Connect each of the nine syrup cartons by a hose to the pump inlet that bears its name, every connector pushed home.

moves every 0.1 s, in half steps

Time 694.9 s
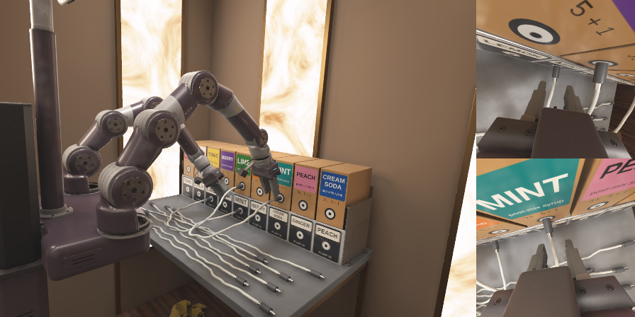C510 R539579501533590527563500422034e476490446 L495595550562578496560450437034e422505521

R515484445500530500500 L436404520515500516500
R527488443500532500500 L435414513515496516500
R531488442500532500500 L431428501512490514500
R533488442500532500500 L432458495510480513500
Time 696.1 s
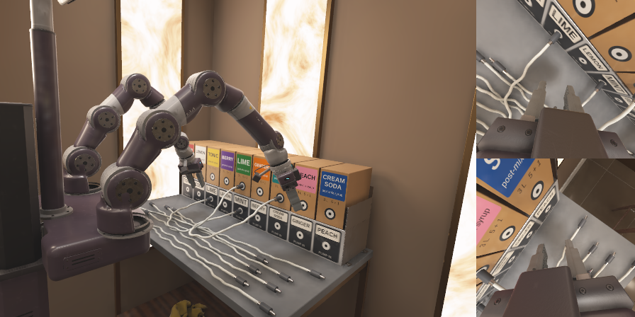C510 R557583470542591501499501400034e481491439 L463590558529590534595478478034e409486510

R517548467500532500500 L455534521508460509500
R517548467500532498500 L455532521505460507500
R517550465498532498500 L453532522503458508500
R517548465500532498500 L453534520502460510500
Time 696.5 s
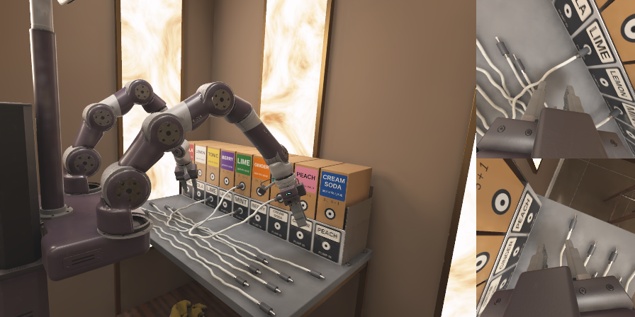C510 R561593463541591490475500403034e488497441 L454597562513590542598483506034e411491511

R517548467500534500500 L454534518502460512500
R515548467500534500500 L454534516500460512500
R515548467500532500500 L454534516498460511500
R517546465500532498500e535536506 L454534516498462511500e511520516
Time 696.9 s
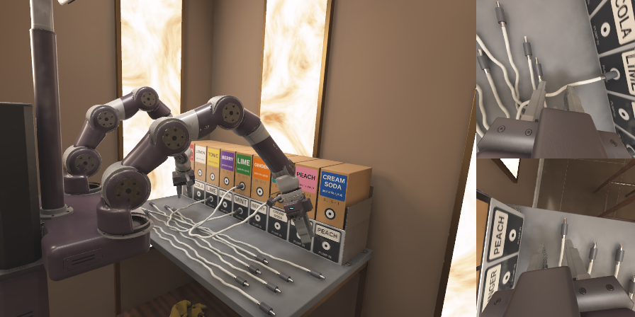C510 R565604456537591481453500412034e494505442 L445605566493591542594491534034e415497515

R515546465500532498500 L454534514498462511500
R515546467500530498500 L456534513495462509500
R513546469500528500500 L459532511495464509500
R511534478500522500500 L469522509497474507500
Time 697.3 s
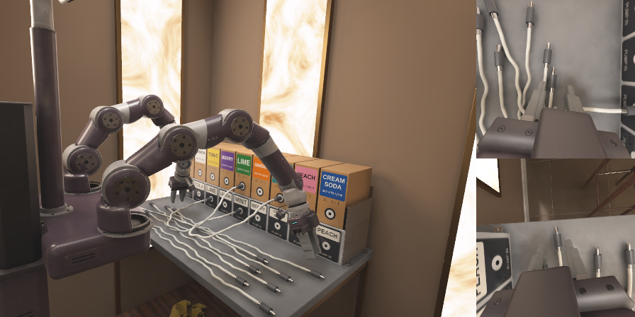C510 R568614449532591473435500424034e501514443 L436612569477591535582499557034e418503521

R506520485500516500500 L479514505499482504500
R501508492 L486506502
L494500499500496500500
hold
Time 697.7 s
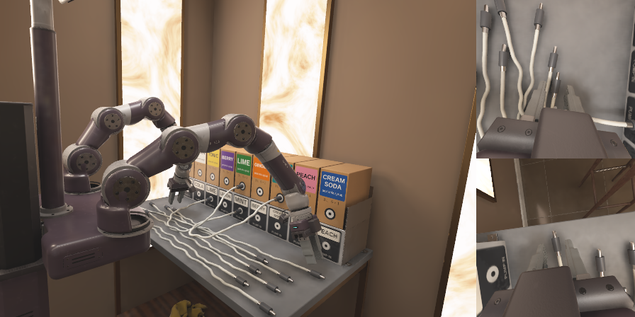C510 R568616448531591471431500427034e503517443 L434613569474591533578500562034e419505523

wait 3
L498500500
R498496500 L496500501
hold
hold
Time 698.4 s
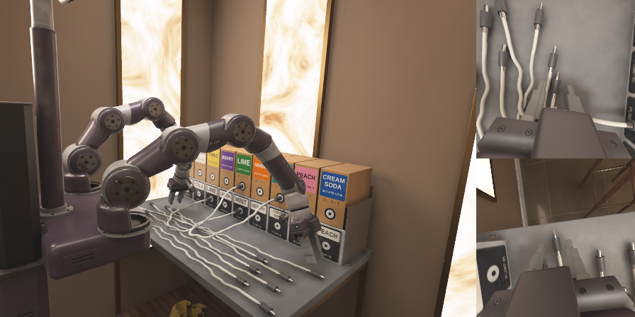C510 R569616448531591471432500427034e503517443 L434613570474591533578500562034e419505523

hold
R498502498 L502506500500500500495
R498508498 L504516501
R498514500500498498500 L505530503500502500500
R500518500500496498500 L505536503500502500500
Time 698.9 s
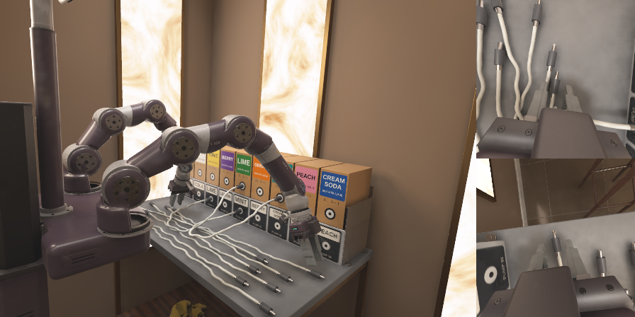C510 R569618448531591471432500427034e503518443 L435617570474591533579500562029e420508524

R498522500 L505532503
R500522498500498500500 L507520503
R498520500 L509508505
R498518500 L509502509
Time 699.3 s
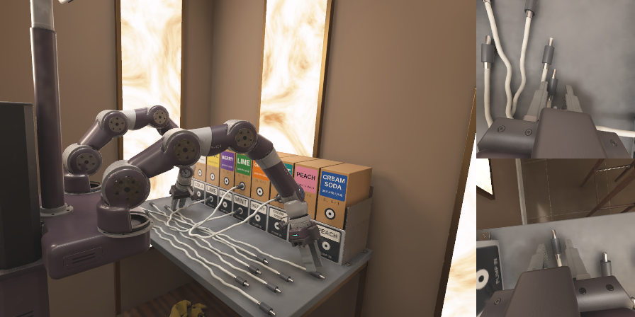C510 R569623448532590472433500426034e504521443 L437622571474591533579500561029e422513525

R498516500 L505504507
R498516498 L498508502
R498514498 L496512499
R498510498 L495512497
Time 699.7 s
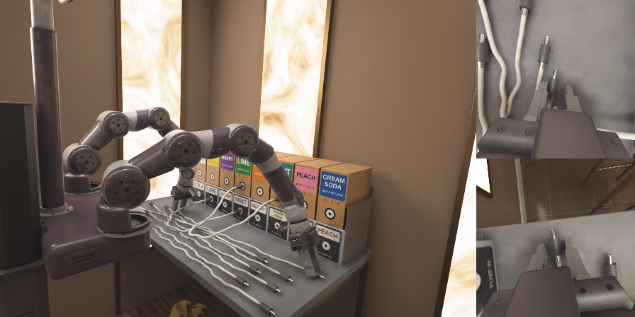C510 R569627448532590472433500426034e505524444 L438623572474591533579500561029e423514526

R498506500 L497508496
R498504500 L498504498
hold
hold
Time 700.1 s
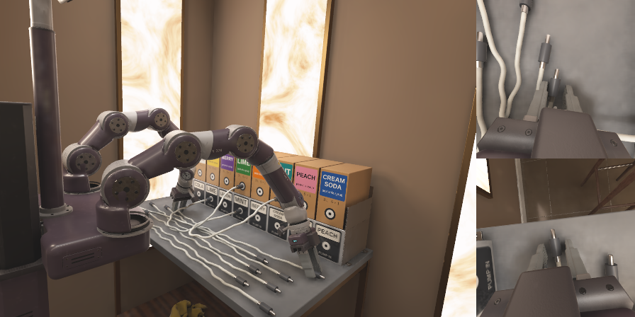C510 R569627448532590472433500426034e506525444 L437624571474591534579500561029e423515526

hold
R498504500502500500466 L498502498498500500471
hold
hold
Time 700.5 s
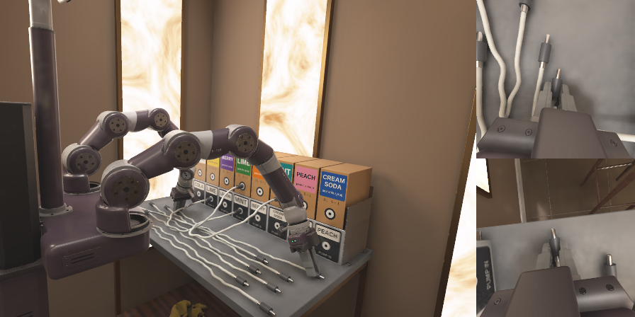C510 R568627448532590472433500426016e505525444 L437624571475591533579500561016e423515526

hold
hold
hold
R500494500502496500500 L498492500500504500500
R500480500500490500500 L498480498500508500500
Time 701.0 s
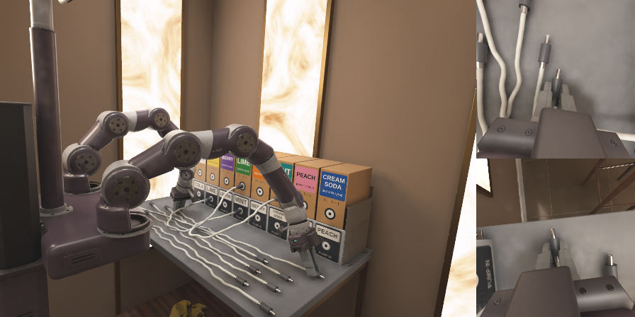C510 R569627448532591473435501424016e505524444 L438624572475591534580500560016e423515526

R493452493500486500500 L495458495500512500500
R480428487500484500500 L490438487500516500500
R464410477500484500500e482456487 L482422477500514500500e473432472
R452404469500488500500 L475416468500512500500
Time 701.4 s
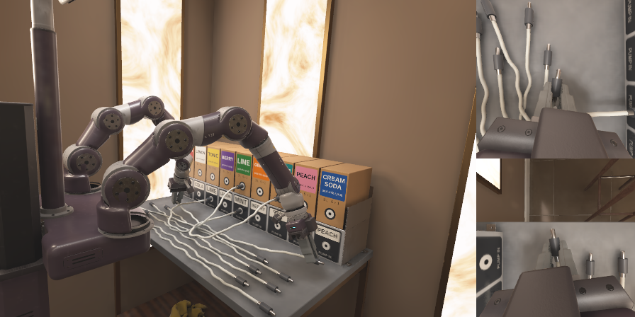C510 R565612445536590476443501418016e500512440 L435611568479591536586499551016e419504522

R445402462500490500500 L470414462498510502500
R440406457500492502500 L465414459498508502500
R435420450498494502500 L458424452498506500500
R430434440498492502500 L451434445500508500500
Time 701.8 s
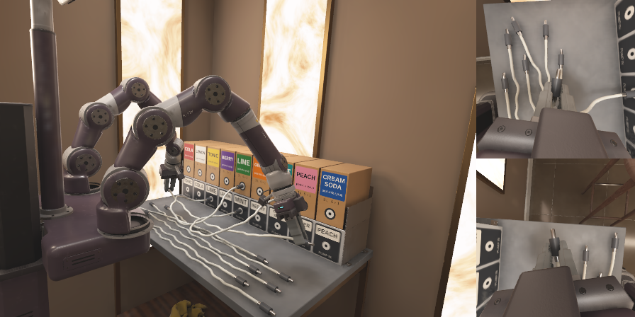C510 R552594436537590479449501414016e486494432 L428594559481591538589499546016e408489511

R422448432498492502500 L442446441500508502500
R417456426498492502500 L433454436498508502500
R417460422498492500500 L431458434498508500500
R417462428498490500500 L433460438498510500500
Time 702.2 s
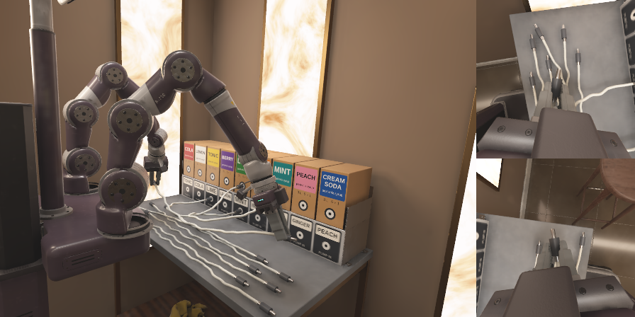C510 R536585421539590481455501411016e469483422 L415585546484590539592499540016e393479498

R423466452498488502500 L448464452498512502500
R435472486498486502500 L467470471498516502500
R455480536500482502500 L500480500498520500500
R470486580500478502500e486476516 L526488524498524500500e496500499
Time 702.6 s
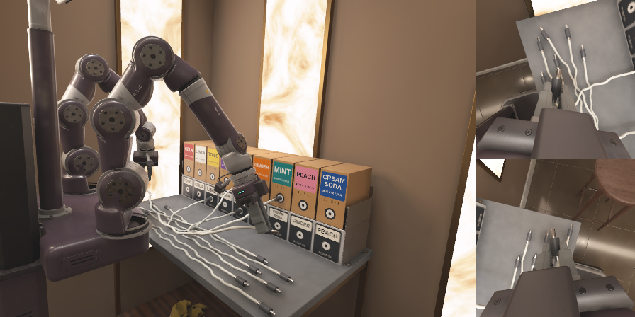C510 R525579422541590486465501406016e455477418 L410579542489591540596500528016e382475490

R477490607500476502500 L543492540498528500500
R480494617500474502500 L550492545500530500500
R479494619502472502500 L550492545500530500500
R479492621502472500500 L550490545502530498500
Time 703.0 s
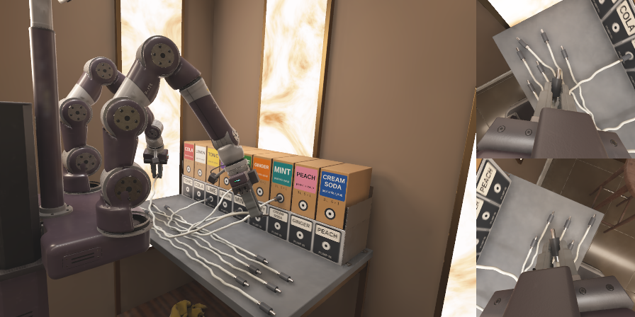C510 R520578445542590492483500401016e455475423 L421578551496591541600501507016e386476494

R479490621502472500500 L547492543502530498500
R477492619502474502500 L547492543500530498500
R475492620502474502500 L546492545500530498500
R472492618502472502500 L542492544500528500500
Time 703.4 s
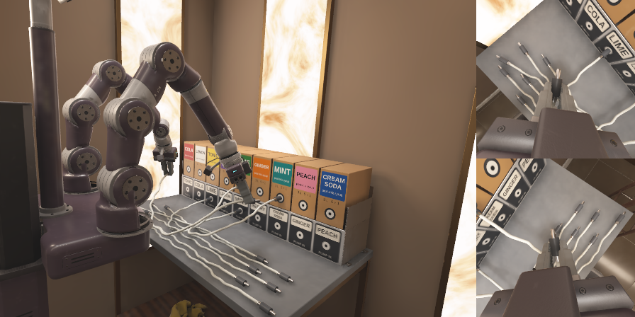C510 R516576470543590500501500400016e455476431 L431577560506591541599500485016e391477500

R462492616502472502500 L531492544502526500500
R453492613502472500500 L521492541502524498500
R447490610502472500500 L513492541500522498500
R445490608500472502500 L511492541500520500500
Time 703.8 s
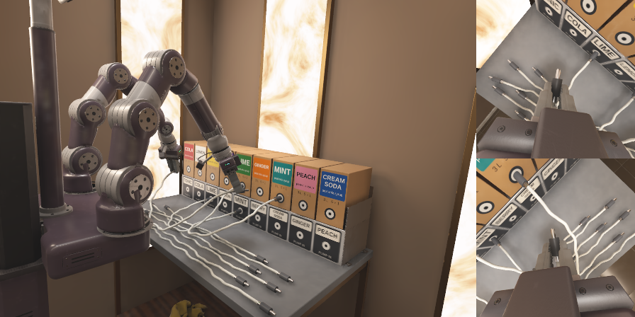C510 R508575490543590508518500402016e454478440 L435576568512591540596500471016e393479505

R445492608500474502500 L511492543500520500500
R445494610502474502500 L513492542500520500500
R443494609502472502500 L511492541500522500500
R442492607502472502500 L510492539502522500500
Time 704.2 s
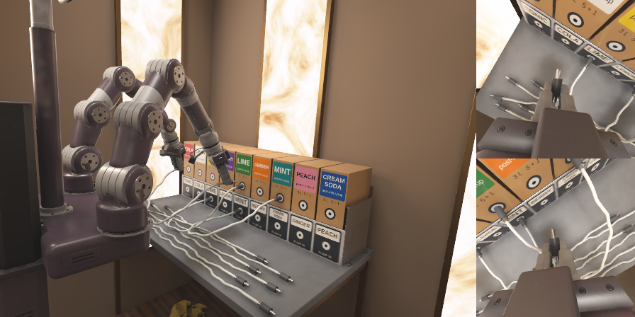C510 R495574515539591516539499408016e452482450 L438574579518591537589500455016e395480511

R442490607500474500500 L511492541502522498500
R443492609500474500500 L511494541500520498500
R443492609502472500500 L511494541500520500500
R444494606502472502500 L512492539502520500500
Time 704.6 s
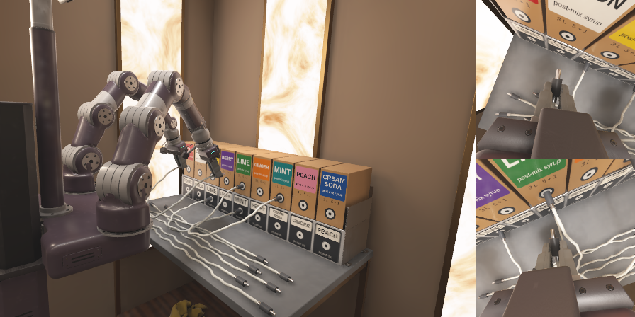C510 R484573537536590523555499416016e450488461 L440573588524591534582500442016e395483518

R449502599504474501500 L512496537502520500500
R458516590504478501500 L514500534500518500500
R477546569502484500500 L515510528500514500500
R496574547500490500500 L516520522500512500500
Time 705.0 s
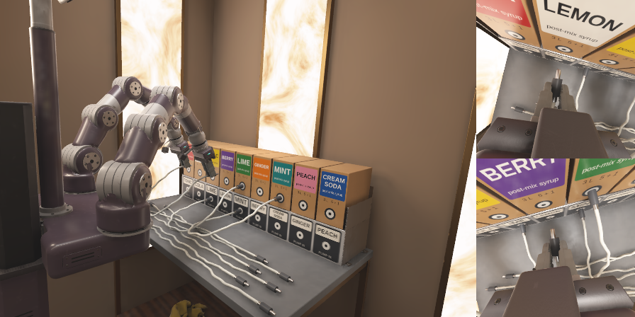C510 R477579554533590527566499424016e448498473 L443575595528591531574500433016e397487524

R511596531500494500500 L517528516502508500500
R518606521500494500500 L516528512502506500500
R519610517 L513524508500506500500
R519604517 L511520508500506500500
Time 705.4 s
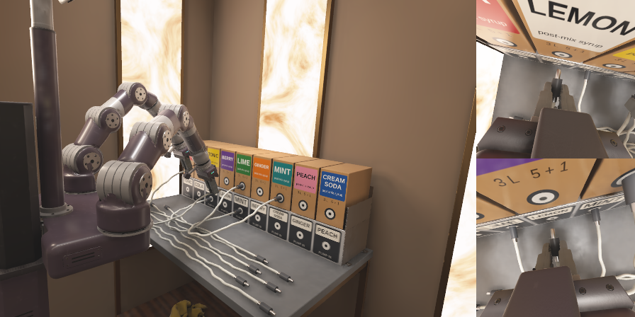C510 R481601559532591528568499426016e451512482 L446581598530591529571500429016e400492529

R517592516502498502500 L511520506
R512576512 L509518507500504500500
R509552507502498500500 L509512503
R505532503 L504506501
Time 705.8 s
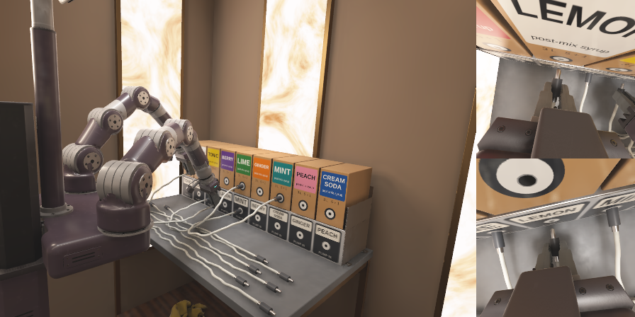C510 R483615562531591529569499427016e454524487 L448585600530591529569500428016e401495532

R502514500
hold
hold
hold
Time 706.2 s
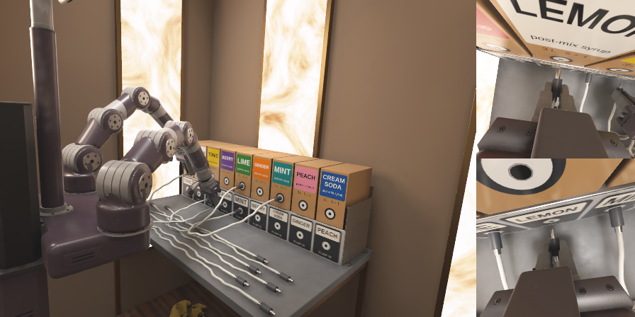C510 R484617562531590529569500427016e454526487 L448585600530591529569500428016e402495532

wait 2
R499498496 L501496496
R501498494
R501498496
hold
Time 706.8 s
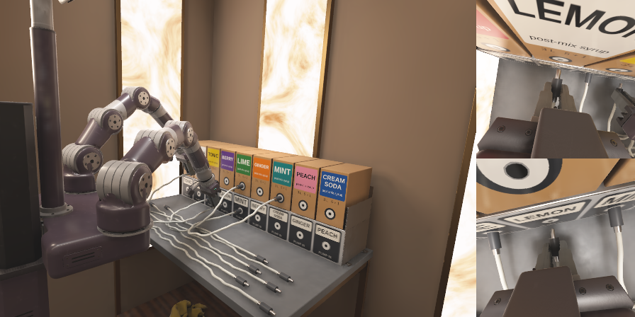C510 R484617561531590529569500427016e454525487 L448585600530591529569500428016e402495532

L499498496
L501498496
R502498498497498505500 L504498499
R502498500493496507500 L507500505
R505498503493498507500 L511500508
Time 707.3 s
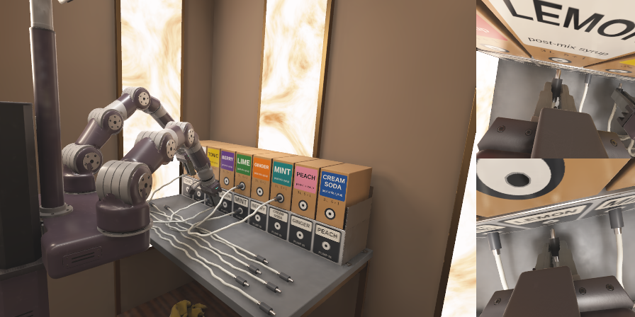C510 R484617562528592527570500428016e455527488 L449585600530591529569500428016e402496533

R509498509 L514498510
R512498510 L514498510
R514498510 L514496510
R516496512 L514496512
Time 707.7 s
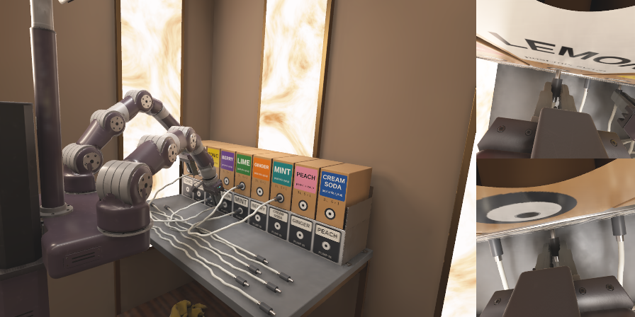C510 R486617564527593526570500428016e456531489 L452585603530591529569500428016e404499534

R518498513 L516496514
R521496519 L523498519
R524498524 L528498520
R524498524 L528498522
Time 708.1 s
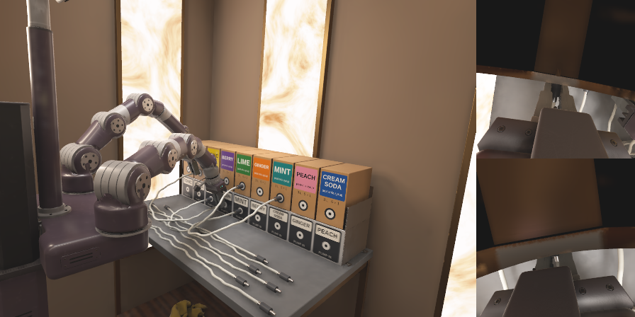C510 R488617566526594524570499428016e458538490 L454585605529592528569500428016e406502537

R527498526506498497500 L528498522
L523498519
R522498521
hold
